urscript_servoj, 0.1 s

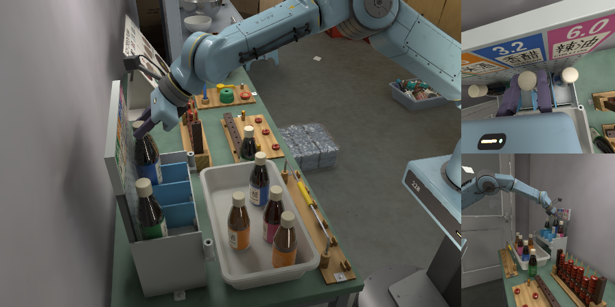R joints 27 53 40 62 139 -31 29, 843 -105 325, 76 -1 -65, -1 -100 0, 27. Torso joints 574. Base. Camera 781 545 726, -15 -78 -61, -98 20 -2
servoj([0.4737, 0.9305, 0.7049, 1.0837, 2.4234, -0.5490, 0.5147])
rq_move(159)
set_torso([0.574])
set_base([0.000, 0.000, 0.0000])

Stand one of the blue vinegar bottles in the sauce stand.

servoj([0.4649, 0.9465, 0.6621, 1.1246, 2.3759, -0.4743, 0.5407])
rq_move(194)
